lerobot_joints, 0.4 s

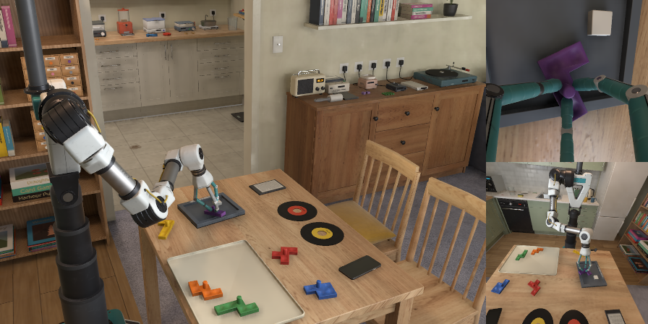R joints 31 6 -59 89 16 -84 83, 575 77 795, 33 11 -94, 87 -42 26, 16, tips 0 -14 199, 12 7 200, -12 7 199. Torso joints 457. Base. Camera -83 -1588 1802, 39 82 -41, 90 -43 0
{"j1.pos": 30.6, "j2.pos": 6.4, "j3.pos": -59.4, "j4.pos": 89.1, "j5.pos": 15.7, "j6.pos": -84.1, "j7.pos": 83.2, "grip.pos": 9, "thumb_x.pos": 0.0, "thumb_y.pos": -14.1, "thumb_z.pos": 199.4, "index_x.pos": 12.3, "index_y.pos": 7.3, "index_z.pos": 199.6, "middle_x.pos": -12.4, "middle_y.pos": 7.1, "middle_z.pos": 199.1, "t1.pos": 457.2, "forward.pos": 0.0, "left.pos": 0.0, "turn_left.pos": 0.0}

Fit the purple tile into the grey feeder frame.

{"j1.pos": 30.7, "j2.pos": 6.5, "j3.pos": -59.3, "j4.pos": 89.6, "j5.pos": 15.8, "j6.pos": -84.6, "j7.pos": 83.2, "grip.pos": 0, "thumb_x.pos": 0.0, "thumb_y.pos": -3.0, "thumb_z.pos": 196.1, "index_x.pos": -0.9, "index_y.pos": -0.4, "index_z.pos": 194.4, "middle_x.pos": -0.1, "middle_y.pos": 0.2, "middle_z.pos": 195.0, "t1.pos": 457.2, "forward.pos": 0.0, "left.pos": -0.1, "turn_left.pos": 0.0}
